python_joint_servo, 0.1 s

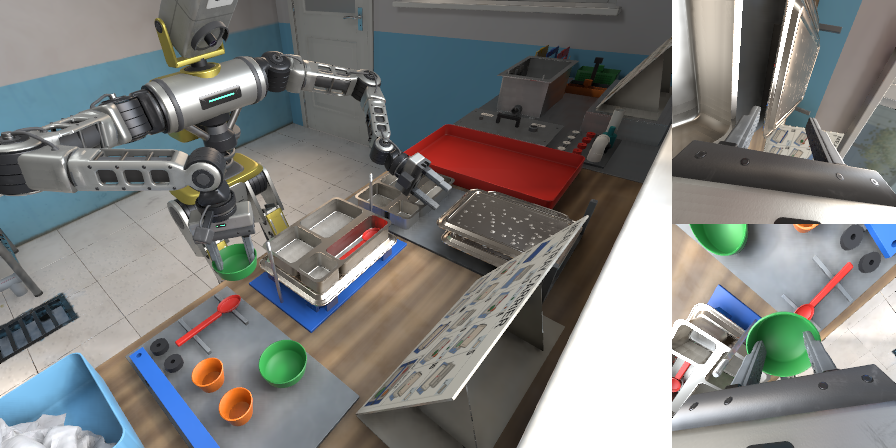R joints 104 52 -108 106 -84 81 -93, 435 -230 955, 1 0 -100, -56 -83 0, 53. L joints 58 60 -85 101 -8 -43 5, 590 301 896, 92 3 -38, 38 1 93, 64. Torso joints 408. Base. Camera 981 -453 1448, -58 54 -61, 72 69 -7
right.servo_j([1.819, 0.903, -1.881, 1.853, -1.460, 1.418, -1.626])
right.gripper.move(0.053)
left.servo_j([1.018, 1.050, -1.491, 1.771, -0.140, -0.746, 0.079])
left.gripper.move(0.064)
torso.move(0.408)
base.move(0.000, 0.000, 0.000)

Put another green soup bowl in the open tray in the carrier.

right.servo_j([1.854, 0.845, -1.842, 1.939, -1.412, 1.458, -1.434])
right.gripper.move(0.057)
